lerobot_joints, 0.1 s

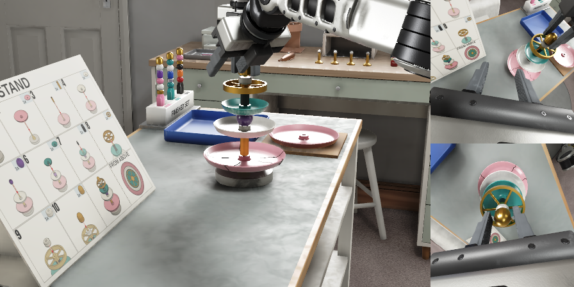R joints 122 9 -126 55 -48 87 152, 557 -106 233, 0 0 -100, -88 47 -1, 38. L joints 111 46 -98 97 -77 45 3, 557 89 271, 50 -58 -64, -75 -66 0, 48. Torso joints 344. Base. Camera 352 1195 484, 19 -94 -30, -98 -20 0
{"right_j1.pos": 121.6, "right_j2.pos": 9.3, "right_j3.pos": -125.9, "right_j4.pos": 54.7, "right_j5.pos": -48.1, "right_j6.pos": 86.9, "right_j7.pos": 152.2, "right_grip.pos": 34, "left_j1.pos": 111.1, "left_j2.pos": 45.6, "left_j3.pos": -98.2, "left_j4.pos": 97.4, "left_j5.pos": -77.3, "left_j6.pos": 45.1, "left_j7.pos": 3.5, "left_grip.pos": 44, "t1.pos": 343.7, "forward.pos": 0.0, "left.pos": 0.0, "turn_left.pos": 0.0}

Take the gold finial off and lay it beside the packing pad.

{"right_j1.pos": 121.7, "right_j2.pos": 9.3, "right_j3.pos": -126.0, "right_j4.pos": 54.6, "right_j5.pos": -47.9, "right_j6.pos": 86.9, "right_j7.pos": 153.7, "right_grip.pos": 34, "left_j1.pos": 111.1, "left_j2.pos": 45.6, "left_j3.pos": -98.2, "left_j4.pos": 97.4, "left_j5.pos": -77.3, "left_j6.pos": 45.1, "left_j7.pos": 3.5, "left_grip.pos": 44, "t1.pos": 343.7, "forward.pos": -0.2, "left.pos": 0.0, "turn_left.pos": 0.0}
